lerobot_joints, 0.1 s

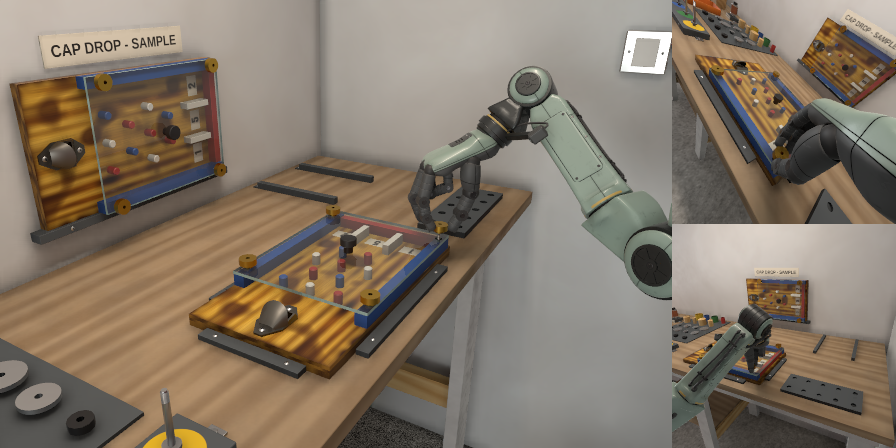R joints -9 15 114 40 -105 -41, 517 210 78, -6 11 -99, 35 93 8, 20, tips 20 38 149, 31 77 149, 7 76 150, -14 51 67. Torso joints 644. Base. Camera -285 685 455, 87 -30 -39, -33 -95 0
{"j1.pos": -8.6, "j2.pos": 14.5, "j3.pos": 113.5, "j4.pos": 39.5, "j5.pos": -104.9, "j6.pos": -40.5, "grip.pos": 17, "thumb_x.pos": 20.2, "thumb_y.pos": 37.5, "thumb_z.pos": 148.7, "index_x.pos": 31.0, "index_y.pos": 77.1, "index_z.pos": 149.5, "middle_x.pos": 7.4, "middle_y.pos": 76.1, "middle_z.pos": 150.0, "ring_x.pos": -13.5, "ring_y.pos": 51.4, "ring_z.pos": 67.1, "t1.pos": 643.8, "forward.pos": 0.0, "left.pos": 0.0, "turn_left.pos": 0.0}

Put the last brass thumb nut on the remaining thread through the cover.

{"j1.pos": -8.7, "j2.pos": 14.4, "j3.pos": 113.6, "j4.pos": 39.3, "j5.pos": -104.7, "j6.pos": -40.7, "grip.pos": 5, "thumb_x.pos": 20.4, "thumb_y.pos": 50.6, "thumb_z.pos": 145.6, "index_x.pos": 30.2, "index_y.pos": 71.7, "index_z.pos": 148.0, "middle_x.pos": 8.0, "middle_y.pos": 69.6, "middle_z.pos": 147.0, "ring_x.pos": -13.5, "ring_y.pos": 50.6, "ring_z.pos": 67.7, "t1.pos": 643.8, "forward.pos": 0.1, "left.pos": 0.0, "turn_left.pos": 0.0}
